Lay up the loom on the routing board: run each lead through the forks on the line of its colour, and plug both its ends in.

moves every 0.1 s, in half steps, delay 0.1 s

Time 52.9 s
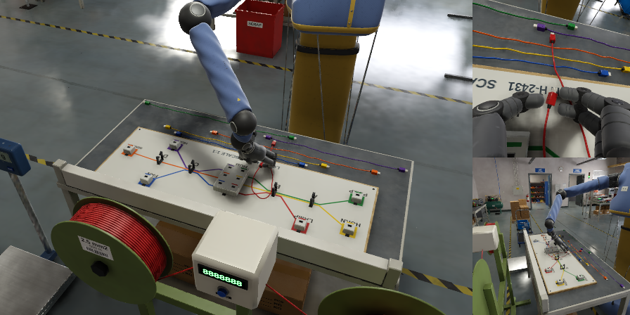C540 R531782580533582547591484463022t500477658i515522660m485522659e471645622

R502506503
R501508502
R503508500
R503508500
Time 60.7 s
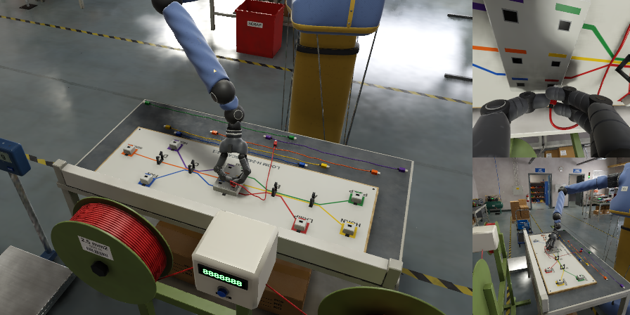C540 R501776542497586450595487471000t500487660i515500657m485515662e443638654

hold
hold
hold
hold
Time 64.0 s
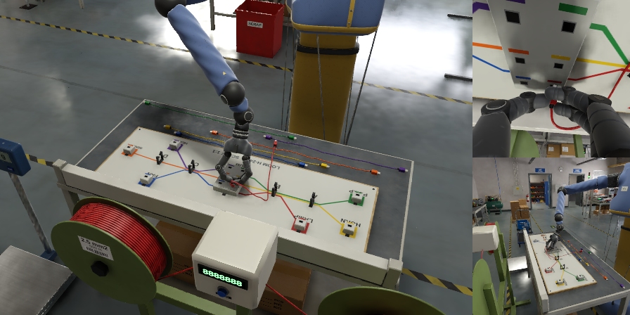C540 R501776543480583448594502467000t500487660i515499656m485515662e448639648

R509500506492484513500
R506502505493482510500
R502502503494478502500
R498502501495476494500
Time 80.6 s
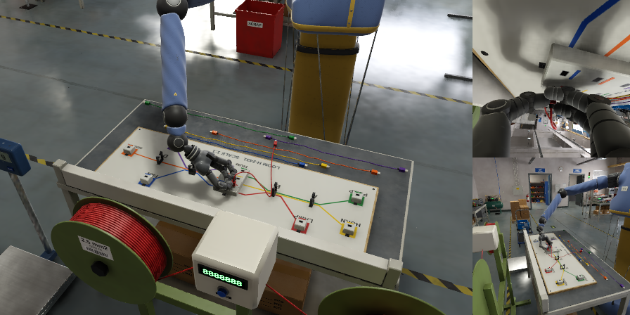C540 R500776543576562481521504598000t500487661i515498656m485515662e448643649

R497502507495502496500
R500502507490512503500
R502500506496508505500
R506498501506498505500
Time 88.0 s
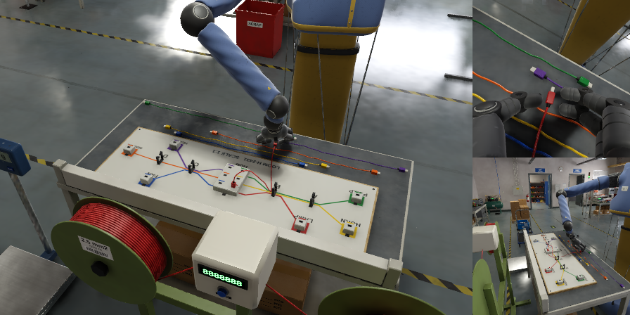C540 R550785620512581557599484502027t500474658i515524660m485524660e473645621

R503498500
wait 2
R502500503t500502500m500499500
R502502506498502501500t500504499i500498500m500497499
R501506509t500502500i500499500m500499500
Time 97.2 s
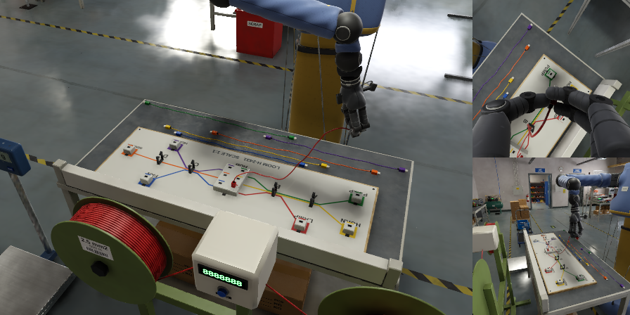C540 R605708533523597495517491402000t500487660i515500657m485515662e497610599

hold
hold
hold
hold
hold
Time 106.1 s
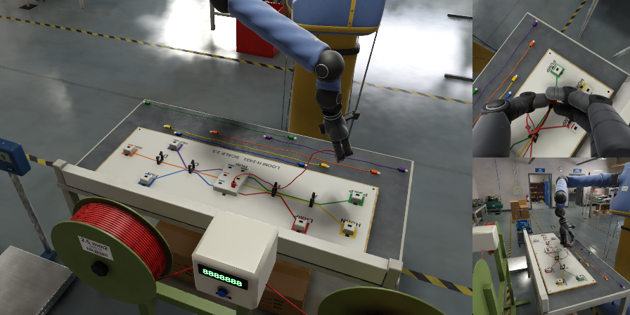C540 R595727527531594513516508402000t500487660i515500657m485515662e500614597

R513462498500498500500
R516452495
R519446491e519468491
R515450484
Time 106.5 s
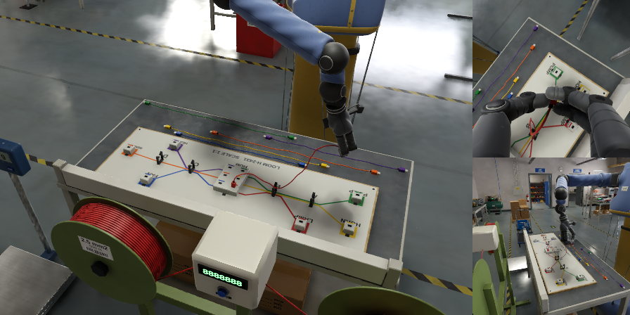C540 R597719526531594513517508402000t500487660i515500657m485515662e501610597

R508460477
R499470471
R493482470
R494490477
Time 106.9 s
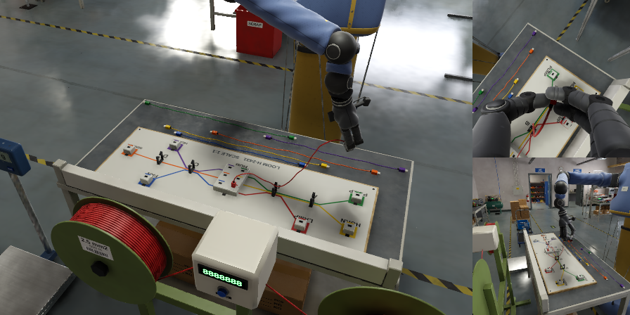C540 R598710521531594513517508402000t500487660i515500657m485515662e505604595

R497494485
R498494494
hold
hold
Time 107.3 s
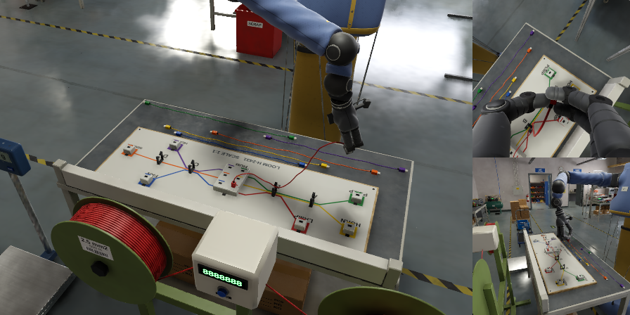C540 R597709517531594513517508402000t500487660i515500657m485515662e507604594

hold
hold
hold
R504498502
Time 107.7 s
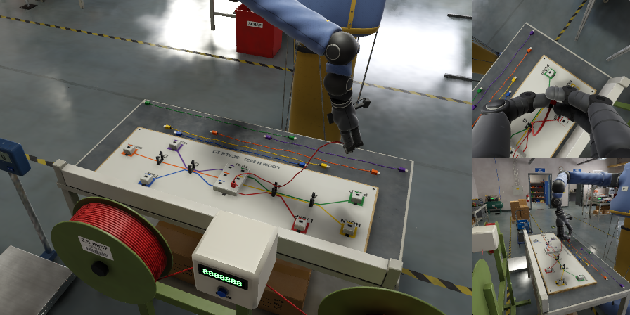C540 R597709517531594513517508402000t500487660i515500657m485515662e507604594

R504500505
R503502508
R503508510
R499516513
R497524512
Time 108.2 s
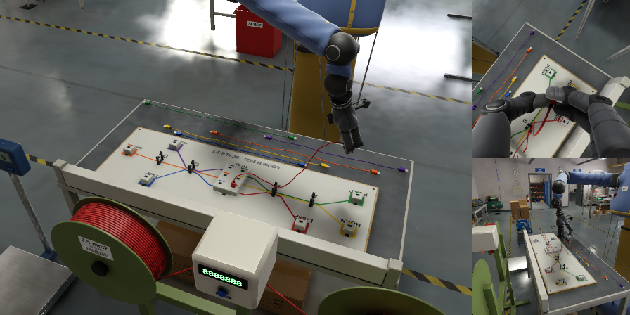C540 R597710518531594513517508402000t500487660i515500657m485515662e507604594

R494528509
R494530509e500518500
R496528515e493516500
R500528520e491522501
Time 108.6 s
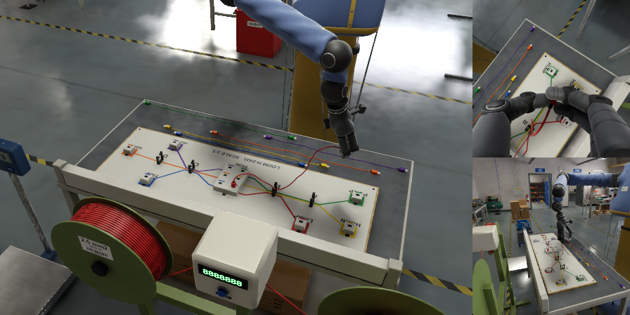C540 R595717520531594513517508402000t500487660i515500657m485515662e505608595

R500528520e494520502
R497528517
R493524507
R491522501
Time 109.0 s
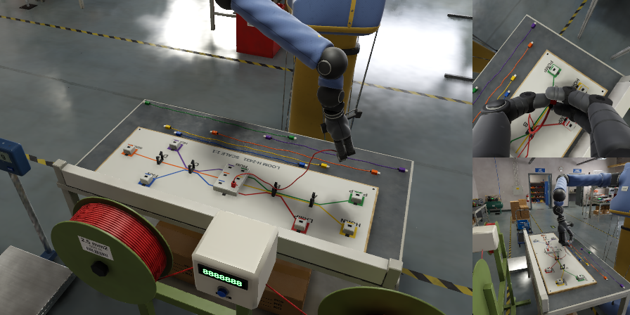C540 R594723524531594513517508402000t500487660i515500657m485515662e503611596

R493514497
R497508500
hold
hold
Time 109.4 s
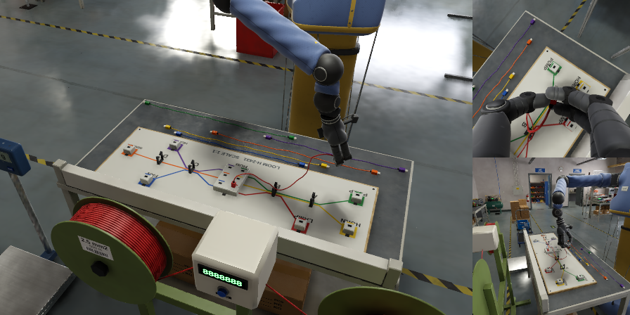C540 R592728523531594513517508402000t500487660i515500657m485515662e502614596

hold
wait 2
R506490501
R509480499
R513464498
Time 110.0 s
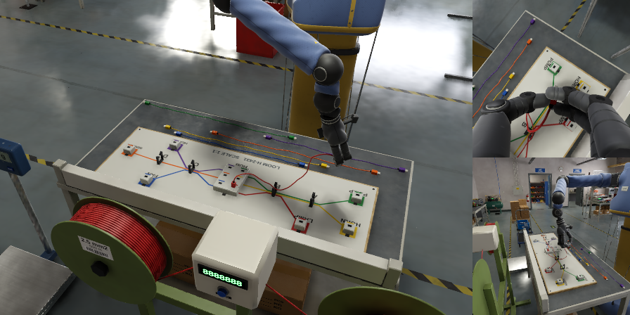C540 R593727523531594513517508402000t500487660i515500657m485515662e502613596

R518452497
R522446499
R524446505
R524460520e499480498
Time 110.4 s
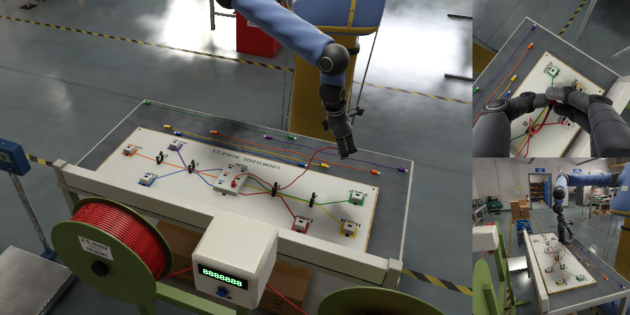C540 R596718522531594513517508402000t500487660i515500657m485515662e503609595

R525474534e492488503
R522488544t500508496e486504505
R520498545e484510505
R516504535e490510503
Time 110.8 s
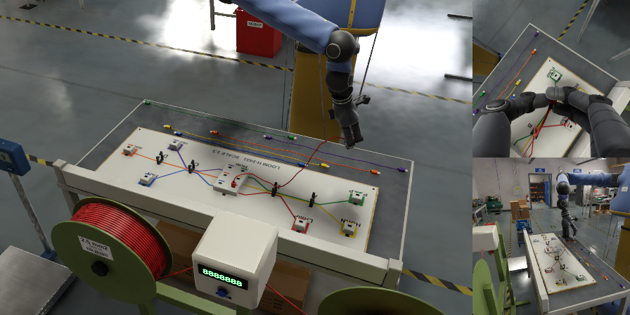C540 R600712528531594513516508402000t500487660i515500657m485515662e501606597

R510504525e496508501
R507500513
R505498506502500499500
hold
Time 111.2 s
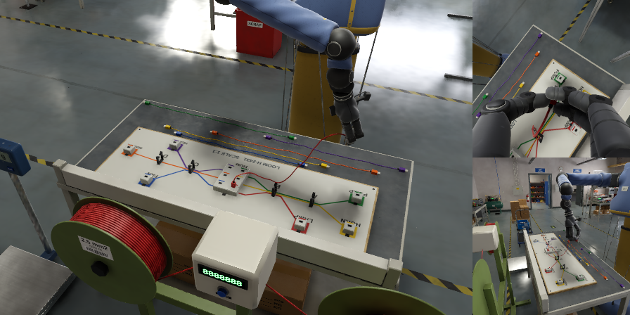C540 R602713534531594513517508402000t500487661i515500657m485515662e499607597

hold
hold
hold
hold
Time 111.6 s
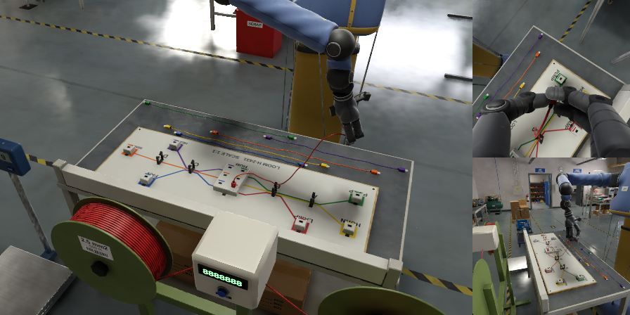C540 R602714534532594513516509402000t500487661i515500657m485515662e499607598

hold
hold
R499504498502500499500
R495510496506500498500
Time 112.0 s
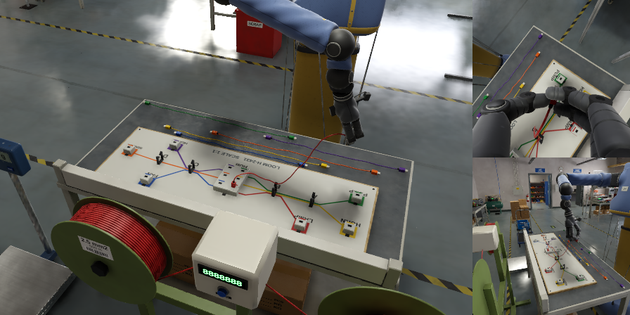C540 R602714534532594514517509402000t500487661i515500657m485515662e499607598

R490520493509500496500
R487528489511500495500
R484532485514500495500
R481530477515500494500
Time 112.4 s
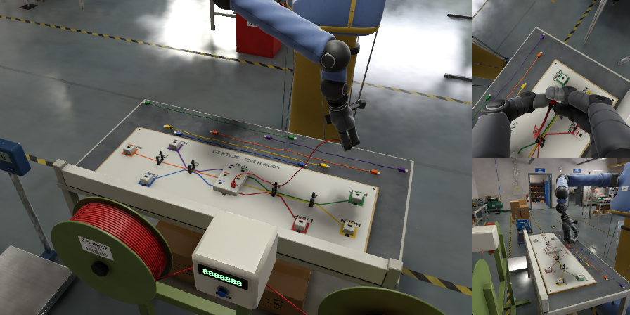C540 R599719532535591521517516403000t500487661i515500657m485515662e501611597

R478524469513500493500
R477520465509500496500
R479514461508500497500e557502473
R479510458506500498500t500509495m500482488e568488471
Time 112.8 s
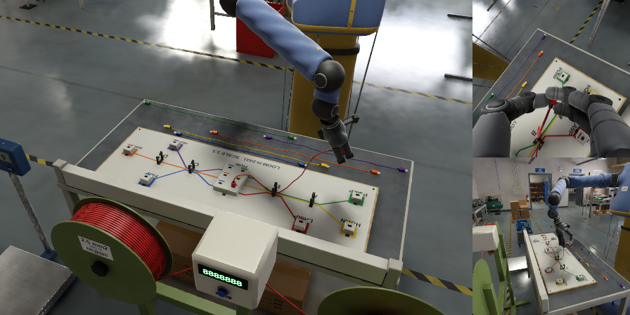C540 R594725524539587529518524405000t500487661i515500657m485515662e508615593

R479508454506500498500t500508496e579484472
R477508455507500500500t500509495
R477508455507500500500
R479502454506500498500t500511495i500498499m500481488e612512473
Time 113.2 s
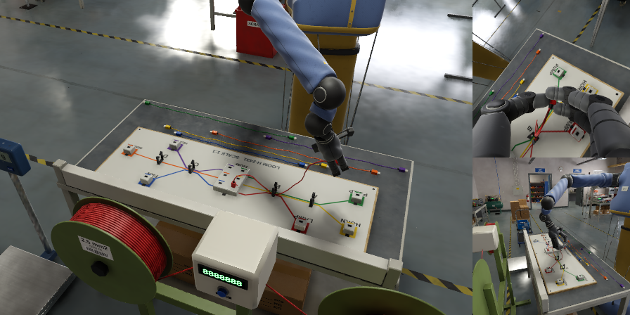C540 R589727514541584535519529406000t500487661i515500657m485515662e523613588

R480506462504500499500t500513493i500497497m500480486e608514476
R483502470503500500500t500514492i500495497m500478486e600522482
R490500480502500499500t500516490i500494496m500477484e581528488
R496504491t500518489i500493495m500475483e555530494
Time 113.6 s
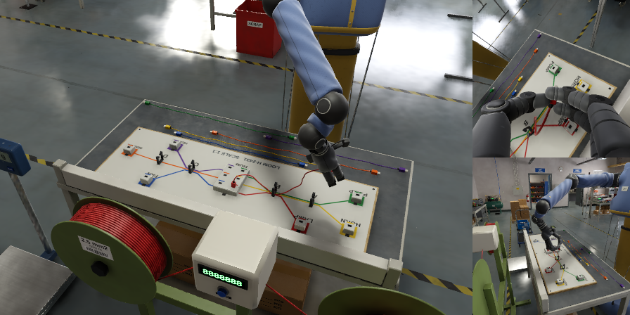C540 R584728505542582538519533407000t500487661i515499656m485515662e542615583

R498500497m500476483e532518496
Rt500514492i500496497m500478485e522514496
R502498506t500510494i500499499m500481487
Rt500508496i500501500m500482489
